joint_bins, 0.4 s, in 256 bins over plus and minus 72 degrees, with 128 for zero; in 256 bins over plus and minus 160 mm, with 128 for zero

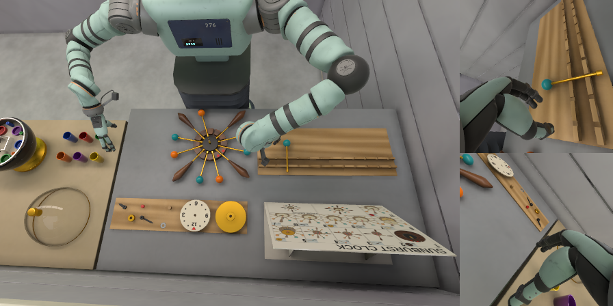R joints -10 61 12 135 72 -81 49, 380 -363 840, 0 0 -100, 99 11 0, 81, tips 13 -10 103, 18 89 104, 3 90 105. L joints 97 56 -105 110 -114 109 -17, 394 229 819, 0 -8 -100, 63 -77 7, 37, tips 12 -14 105, 20 -64 106, 5 -64 106. Torso joints 199. Base. Camera 731 146 1619, -35 -7 -93, -4 100 -6

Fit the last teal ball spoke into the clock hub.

128 128 128 128 128 128 128 255 128 128 128 128 128 128 128 128 128 135 142 107 153 101 122 115 117 128 128 128 128 128 128 128 128 128 128 128 128 128
